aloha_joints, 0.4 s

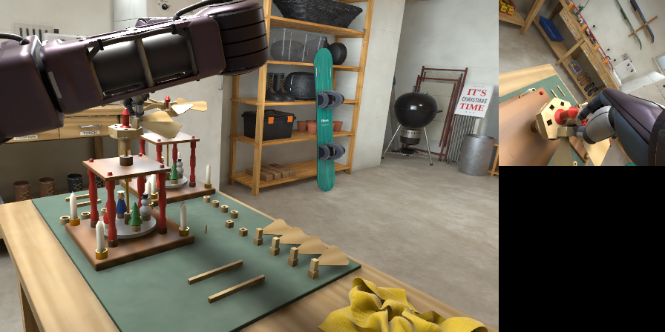R joints 114 50 -102 114 100 -48 -6, 482 -70 296, 20 -1 -98, 38 92 7, 2, tips 13 29 105, 14 49 106, 6 38 55, -9 35 48, -18 34 44. Torso joints 622. Base. Camera -209 -584 422, 91 32 -26, 34 -94 6
[1.989, 0.868, -1.777, 1.983, 1.738, -0.840, -0.099, 0.02, 0.013, 0.029, 0.105, 0.014, 0.049, 0.106, 0.006, 0.038, 0.055, -0.009, 0.035, 0.048, -0.018, 0.034, 0.044, 0.622, 0.000, 0.000, 0.000]

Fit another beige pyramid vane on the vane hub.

[2.062, 0.864, -1.836, 2.109, 1.441, -0.899, 0.434, 0.00, 0.013, 0.036, 0.103, 0.015, 0.041, 0.103, 0.006, 0.038, 0.054, -0.009, 0.035, 0.048, -0.018, 0.034, 0.044, 0.622, 0.000, 0.000, 0.000]
